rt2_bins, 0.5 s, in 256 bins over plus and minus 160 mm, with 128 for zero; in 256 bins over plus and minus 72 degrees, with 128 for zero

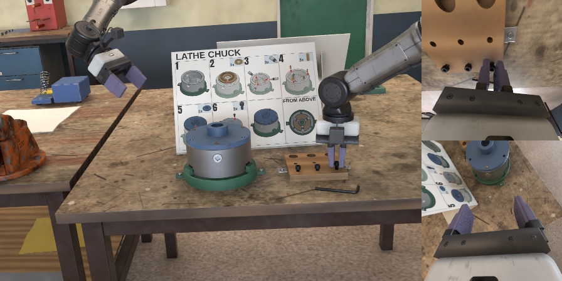R 452 -361 223, -6 74 -67, 100 8 0, 80. L 334 143 42, 1 -1 -100, -22 97 -1, 12. Base. Camera 1381 438 499, -80 -49 -34, -50 86 -7

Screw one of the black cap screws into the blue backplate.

0 128 128 128 128 128 128 38 130 125 167 128 128 139 255 128 128 128
